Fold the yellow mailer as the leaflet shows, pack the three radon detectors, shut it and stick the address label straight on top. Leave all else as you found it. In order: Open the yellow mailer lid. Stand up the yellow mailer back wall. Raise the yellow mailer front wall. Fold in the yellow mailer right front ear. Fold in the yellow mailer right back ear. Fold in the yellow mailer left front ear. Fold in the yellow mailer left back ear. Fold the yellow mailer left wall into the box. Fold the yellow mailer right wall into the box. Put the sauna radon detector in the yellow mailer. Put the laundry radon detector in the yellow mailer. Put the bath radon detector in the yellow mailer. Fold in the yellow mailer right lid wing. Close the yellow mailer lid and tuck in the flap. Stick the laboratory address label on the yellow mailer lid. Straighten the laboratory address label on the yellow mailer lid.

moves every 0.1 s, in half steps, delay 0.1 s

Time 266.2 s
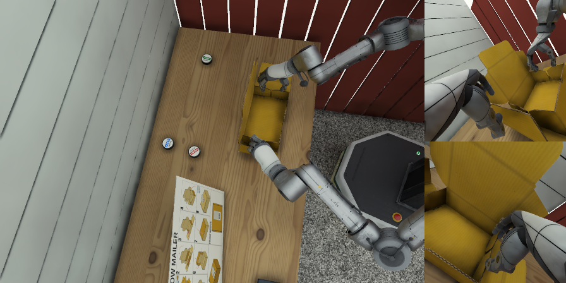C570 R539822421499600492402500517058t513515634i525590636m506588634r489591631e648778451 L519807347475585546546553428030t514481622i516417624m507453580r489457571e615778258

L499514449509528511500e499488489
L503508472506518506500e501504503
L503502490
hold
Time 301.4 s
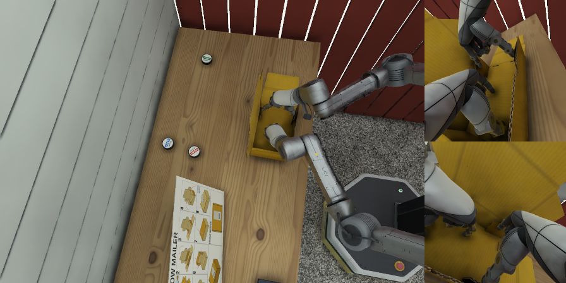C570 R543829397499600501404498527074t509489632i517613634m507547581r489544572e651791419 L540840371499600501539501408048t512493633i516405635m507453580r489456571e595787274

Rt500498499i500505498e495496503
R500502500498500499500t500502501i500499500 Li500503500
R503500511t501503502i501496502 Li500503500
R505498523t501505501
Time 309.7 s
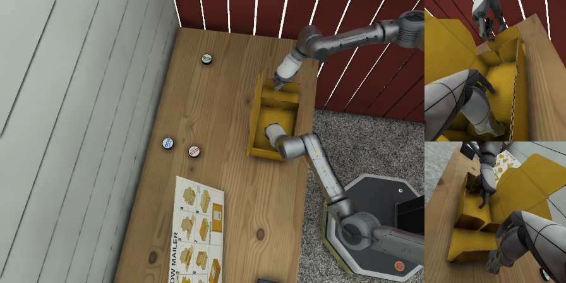C570 R549825424488599507432497427018t516528621i517578624m507547580r489543571e656762443 L540840371499600500539500408048t511494633i516406635m507453580r489456571e595786274

R498524466517484505500i500499500
R500524475513484504500i501496500
R501522484511486504500t500503500i500498500r500500499 L502528494i501507500
R503514497507490504500t501507499i501494498m500500497r500500497 Li500506501
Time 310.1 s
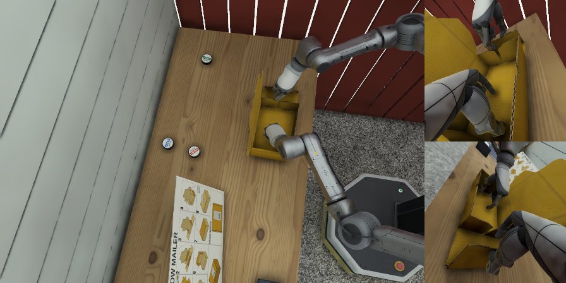C570 R549829420484597516441503419019t516526622i517575624m507547580r489543571e655765442 L540841371500600500539500408046t511493633i516409634m507453580r489456571e595786274

R506506513503494503500t501512497i501491496
R508502521t501511497i502491496m500500496r500500497 Li500505501
R507500523500496500500t500508498i501494498m500500497r500500497
R507500523498494499500t499503499i500499500m500500497r500500497 Lt502486500i501504501
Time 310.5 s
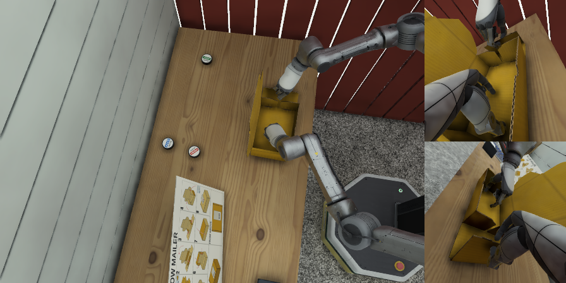C570 R550830423481597516444503417003t518537620i519565620m507547575r489544567e656764443 L540840371499600500539500408046t511493633i516409634m507453580r489456571e595786274

R507500523496492501500t499502500i500500501m500500497r500501497 Li501503501
R509500524495492503500t499501500i500501501m500500497r500501497
R511500525497492503500t499503500i500499500m500500497r500501497
R511500518t499503499i500498499m500500497r500501497 Li500502500
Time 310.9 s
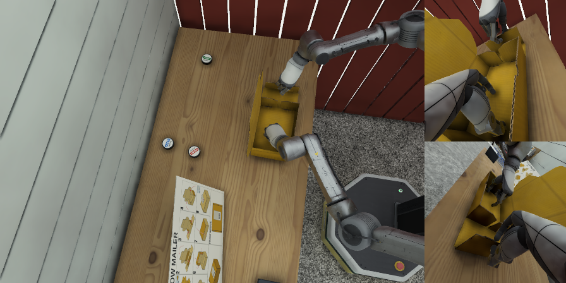C570 R552829428479597513449500414002t518538620i519566620m507547572r489545563e658762444 L540840371499600500539501408046t512493633i516409635m507453580r489456571e595786274

Rt500509498i501492498m500500497r500501497
R500502500t500509498i501492498m500501498r500501498 L502526494i500501500
Rt500507499i501494499m500501498r500501499
Rt500506499i501495499m500501499r500501499 L501526496i500501501
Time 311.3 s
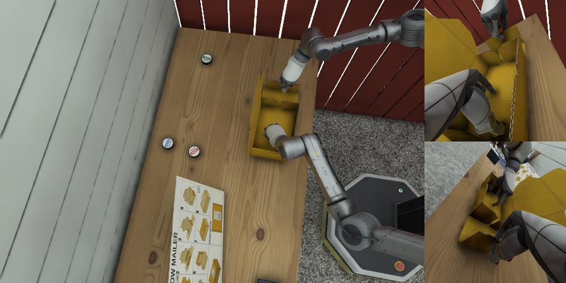C570 R553829429479597513449500414000t519543619i520560619m507548568r489546560e658762444 L540840371499600500539500408046t512492633i516408634m507453580r489456571e595786274

Rt500506498m500501499 Li500501501
R498486493503500499500t500506499i500496500 Li500500501
R495466484506500496500t500503500i500499501
R491454474506500496500t500502500i500500501
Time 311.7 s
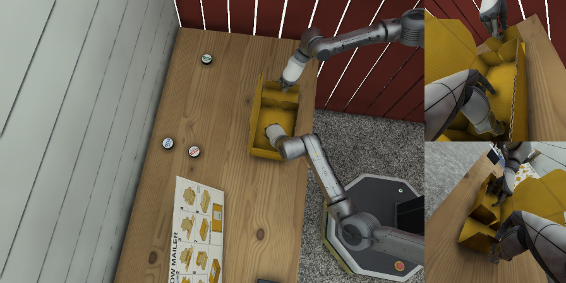C570 R553826428480597514449502414000t519543621i520559621m507549567r489547560e658760445 L540840371499600500539501408045t512492633i516408635m507453580r489456571e595786274

R490454467508500496500t500504499i500498499 Lt502488500i500499500
R489456463508500496500t500505498i500496498 Li500498500
R489460456508500496500t500507497i501495497
R487468450506500496500t500508497i501494497
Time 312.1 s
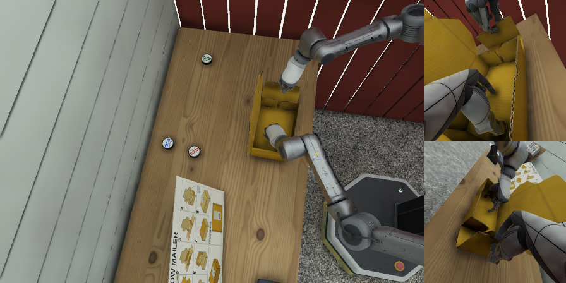C570 R551816420483597520450508414000t518543621i519560622m507549567r489547560e655757445 L540840371499600500539500408045t512492633i516408635m507453580r489456571e595786274

R486478445506500496500t500509496i501493496 Lt502489500
R487484443506500496500t500506498i501496498 Li501497500
R487490443506500496500t500507497i501495497
R487496443506500496500t500509496i501493496 Li500497500
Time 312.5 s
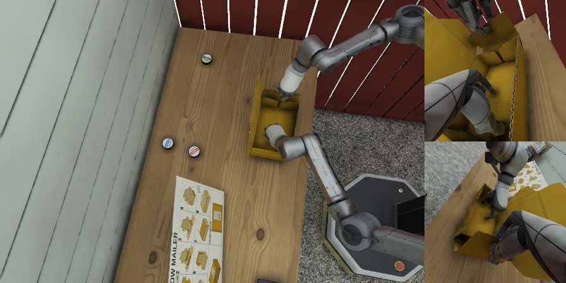C570 R549812409486596524450514415000t518542621i520560622m507549567r489547560e649757443 L540840371500600500539500408045t512492633i516408634m507453580r489456571e595786274

R487500448505500497500t500510496i501492495 Li500497500
R494502479t501509497i502492496 Lt502490500
R503502522496500501500t500508497i501493496 Li500496500
R510506547493502502500t500504499i500497498
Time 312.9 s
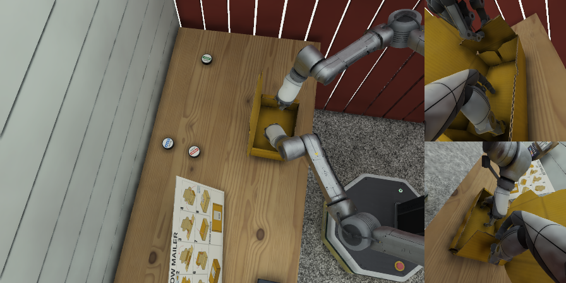C570 R548812405487596526451516415000t518542621i520560622m507549567r489547560e646758442 L540840371500600500539500408045t512491633i516407634m507453580r489456571e595786274

R511508550492502504500t500499500i499500500
R509508543492502504500i500501500 Lt502491501
R507502538491504503500
R502486528486508506500
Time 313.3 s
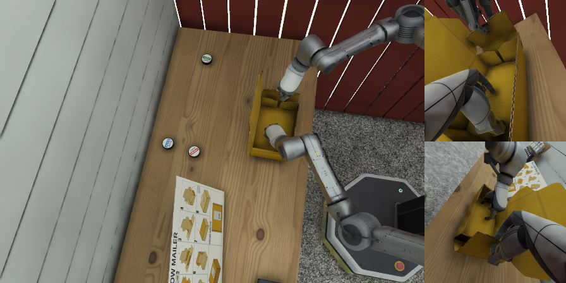C570 R550812414485597520449510415000t518540621i519561622m507549567r489547560e652756445 L540840371500600500539500408045t512491634i517407634m507453580r489456571e595786274

R498470520479514508500i500501500 Lt501492501i499495501
R496464518474516510500t499496500i499504500 Lt501492500
R496466520471518512500t500498501i500502501m500499504r500499503
R498476527472518514500t499495501i499504501m500499506r500498505e538496512 Lt501493500
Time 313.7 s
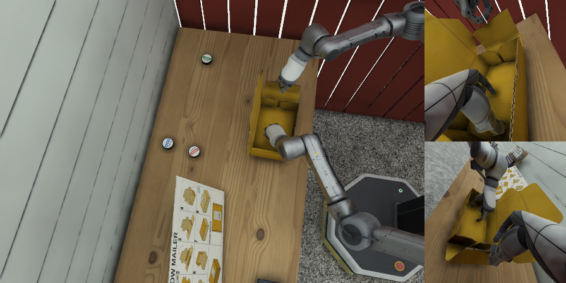C570 R549805417479598505440492421002t518538621i519564622m507548568r489546560e658755447 L540840371499600500539500408045t512491634i516408635m507453580r489456571e595786274

R500484534474518517500t499497501m500500506r500499506e543502510 Lt501493500i500494500
R504492539475518519500t499494501i499506501m500500507r500499506
R506496540477518520500t499492500i499508500r500499505 Lt501494500i500493499
R505500529485512514500t499491500i499508500m500499504r500499504
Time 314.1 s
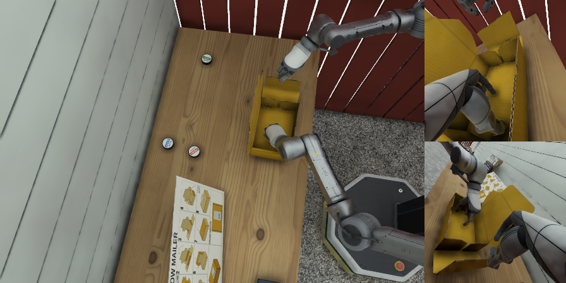C570 R549802424467594491433470433011t517532622i518570623m507547577r489544568e667757448 L540840371499600500539500408045t512491633i516408635m507453580r489456571e595787274

R500502513494506506500m500500502r500499503
Rm500500502
Lt501495500
R500502500 Li500493500
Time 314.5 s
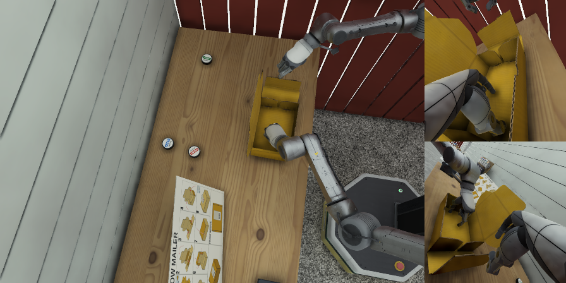C570 R549802426464593490432466435019t516526622i517576623m507547580r489543571e669758448 L540840371500600500539500408045t512492633i516408634m507453580r489456571e595786274

hold
Li500492500
R500502500 Li499492500
hold
Li499491500
hold
Lt501496501
R501506504497500501500t500498500i500503500
R505514516488498505500
R510520528479498506500t500498500
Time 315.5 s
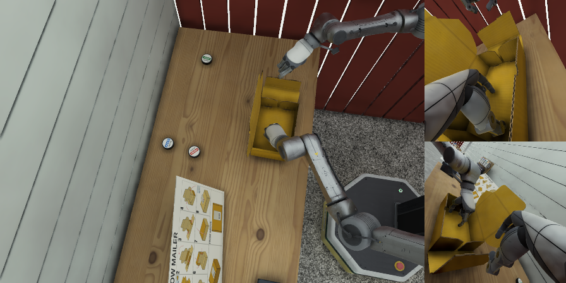C570 R550803427463592488432464436021t515525622i517577623m507547580r489543571e670759448 L540840371500600500539500408048t512492633i516403635m507453580r489456571e595786274

R510522535476500509500t499497500i499503500 Li500496500
R510524535476500509500i499502500
R510526533476498509500t499495500i499504500 Li501497500
R510532528477498507500t500498500i500502500
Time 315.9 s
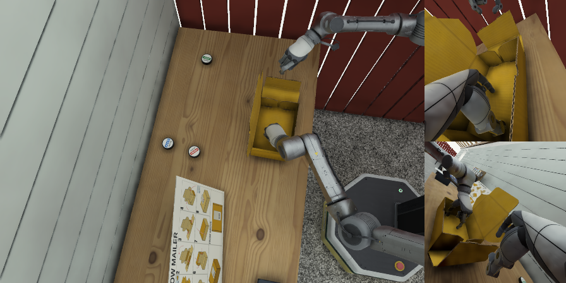C570 R552807433457586472435450443026t515522622i517580623m507547580r489543571e671768443 L540840371500600500539500408048t512492633i516404635m507453580r489456571e595786274

R507548517479498508500t499496502i500504502 Lt501496500i501498500
R504560506484500510500t500498501i500502501
R501562496489500509500t499497502i499503502 Li501499500
R497548489494500506500i500502502 L502528494t501496500i501499500
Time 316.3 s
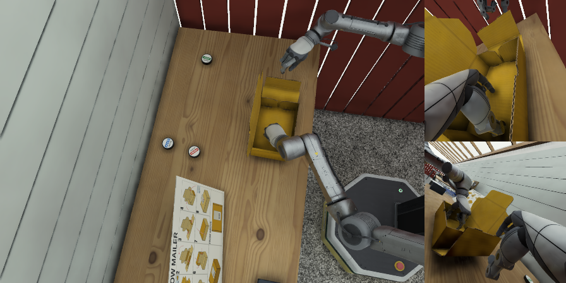C570 R553817436452578461440438450032t514518623i516584625m507547580r489543571e667778437 L540840371499600500539500408048t512492633i516404634m507453580r489456571e595786274

R493520470497498503500t500498502e495512490 Li501500500
R489500456500496500500
R487492450503494499500 Li501501501
R485494447500492500500
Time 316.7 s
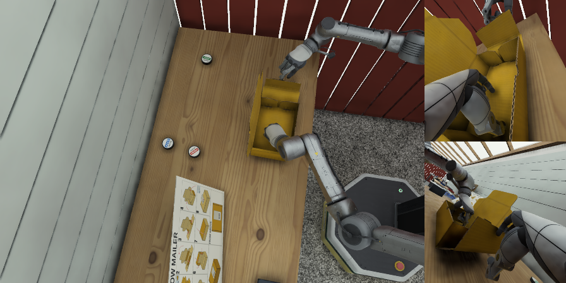C570 R551820429451576458442436450035t514516625i516586627m507547580r489543571e666780435 L540841371499600500539500408048t512493633i516404634m507453580r489456571e595786274

R485498449500490500500i500499500 Li501502501
R483502448500488500500 Lt501495501i501503500
R483506448500486500500
R480508450500484500500 Li501504500
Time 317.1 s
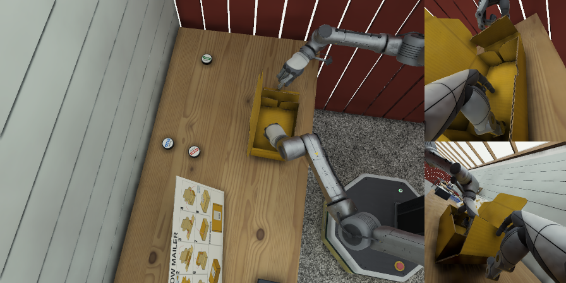C570 R548820418455577454446436446034t514516625i516585626m507547580r489543571e663782433 L540840371499600500539500408048t512493633i516404634m507453580r489456571e595786274

R479518455501476498500 Lt501494501
R477524459501472496500
R481524462502476492500 Li501505501
R486518466504482489500
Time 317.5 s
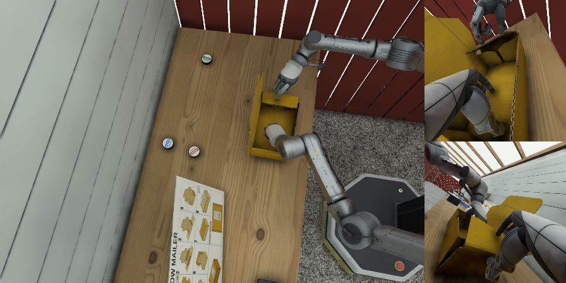C570 R545823409464577448455436437035t514515625i516585626m507547580r489543571e650781428 L540840371500600500539500408048t511493633i516405634m507453580r489456571e595786274

R494510479505490491500e475488500 Li501505501
Re492492504
Rt500502500 Lt501493500
Li501506500
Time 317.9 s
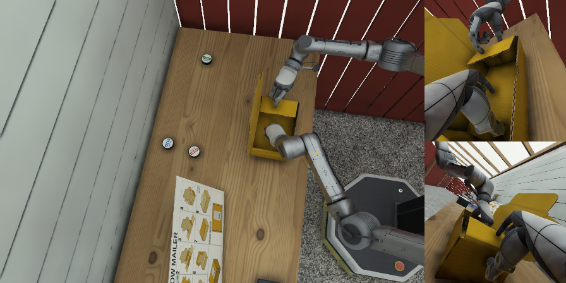C570 R544825405471580448456440433036t513515625i516586627m507547580r489543571e647780428 L540840371499600500539500408048t511493633i516405634m507453580r489456571e595786274

hold
Rt501502499 Li501507501
R499504496507496498500 Lt501493501
R501506492520488496500
R501506490528482497500 Lt501492501i501508501
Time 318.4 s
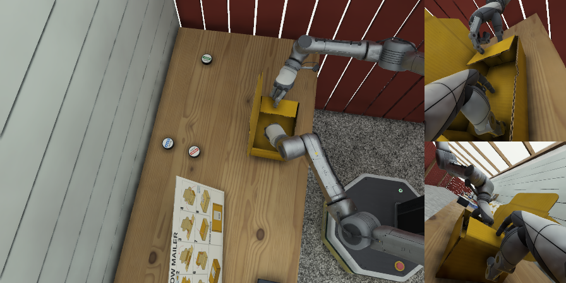C570 R544825405473582450457443430035t514516625i516586627m507547580r489543571e646778429 L540840371499600500539500408048t511493633i516405635m507453580r489456571e595786274

R501508490530482497500 Li502508500
R501512490532484498500t500502500
R501514492534486500500
R501514492534488505500
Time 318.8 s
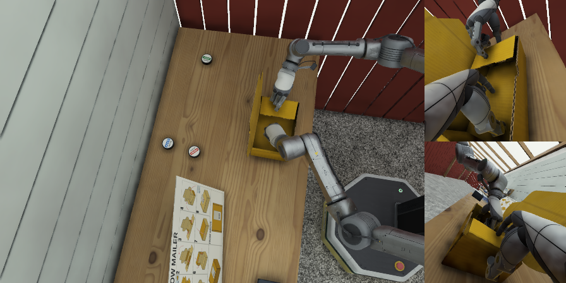C570 R545827404479592467466461414034t514517624i516586626m507547580r489543571e644775431 L540840371499600500539500408048t511493634i516406634m507453580r489456571e595786274

R499514491534492505500 Li501508500
R500516494534494505500t500500501
R499516496534494507500e506486513
R500514500536492507500
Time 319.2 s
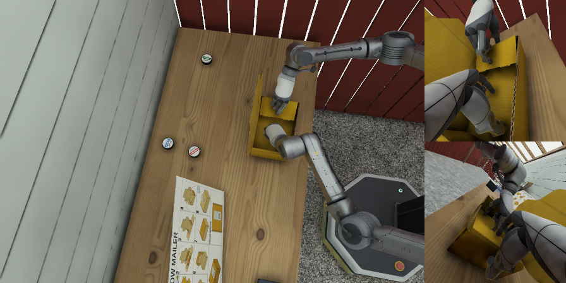C570 R545830404477597489472482405034t514517625i516586626m507547580r489543571e645772433 L540840371500600500539500408048t511493634i516406634m507453580r489456571e595786274

R501512504536492507500
R500510506534494505500t500499500
R501510509535494503500 Li501509500
R501508511536496499500
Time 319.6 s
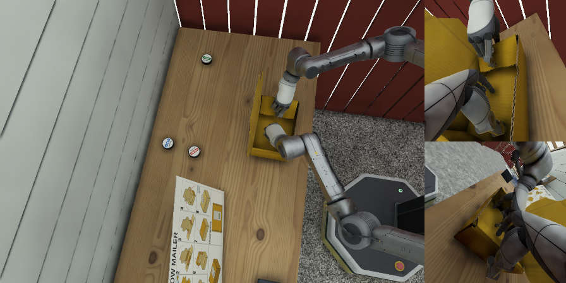C570 R545832406473596511478505403034t514516625i516586626m507547580r489543571e645770435 L540840371500600500539500408048t511493634i516406634m507453580r489456571e595786275

R503506511535498495500 Li501509501
R501502503516500497500
R499496489491500503500 L502528492
R499496483473502506500i500497500
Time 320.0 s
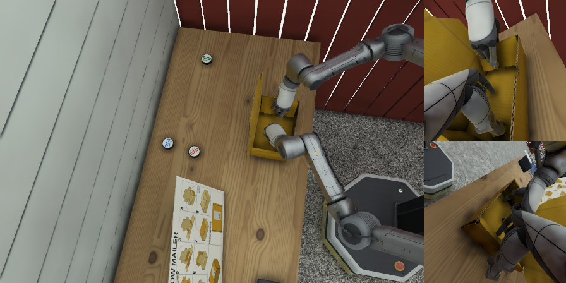C570 R545833407474593527480522405035t514516625i516587627m507547580r489543571e645769435 L540840371500600500539500408047t511493634i516407635m507453580r489456571e595786274

R500496481470500507500t500501499
R500500487478500503500t500502499 Lt501492500i501507500
R497502495491500501500t500507499i501494499m500500499r500500499
R499506502t500508500m500500497r500500498
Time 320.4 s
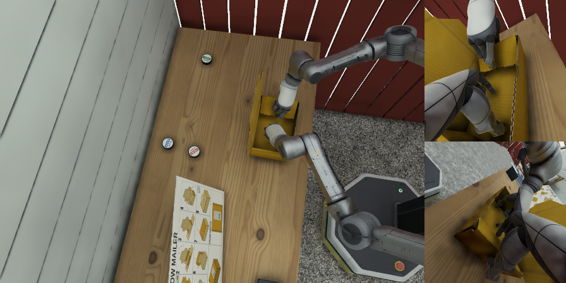C570 R545832404471595510479504402035t514515625i516585627m507547580r489543571e647771435 L540840371499600500539500408047t511493633i516407635m507453580r489456571e595786274

R499506504t500508500i501493499r500500497
R500504506t500507499i501495499m500500497r500500497
R498502506498500499500t500506499i501495499m500500497r500501497
R500502506496500501500t500506498i501495498
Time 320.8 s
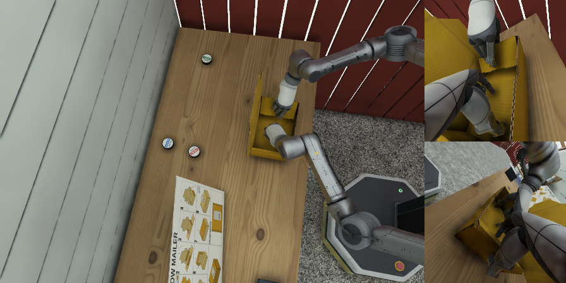C570 R545832405471595511479504402026t515521625i517579626m507547576r489543568e647771435 L540840371499600500539500408047t511493633i516407634m507453580r489456571e595786274

R500500506493500502500t500508498i501492496m500500498r500501498
R499496508486500504500t500511496i501490495 Li501506500
R499494508482500505500t500510496m500500498
R501492509475500505500t501514496i502490498r500500499
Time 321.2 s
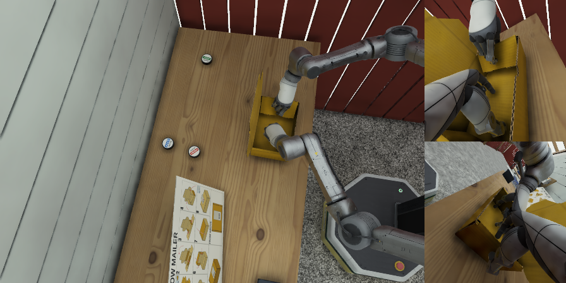C570 R545832406469595503479496402016t516527622i518572622m507547574r489545565e648771435 L540840371499600500539500408047t511493633i516407634m507453580r489456571e595786274

R501492509469500505500t500513497
R501492511466500508500t500513497i501491498m500500499r500501499
R499498508464500507500t500514496i501490497r500501499 Lt501491500
R499500508464500507500t500514496i501490497m500501498r500501498 Li502506501
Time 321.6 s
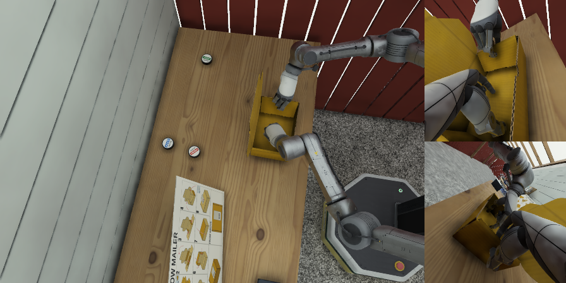C570 R545830408464592482479474406007t517534621i519566621m507547572r489545564e649775433 L540840371499600500539500408047t511494633i516407634m507453580r489456571e595786274

R499504508464500507500t500512497i501491498m500501498r500501498
R498504506475500507500t499508498i500496499m500501497r500501497
R498502499489500503500t499504499i500498499
Rt499501500i500499499 Li501506501
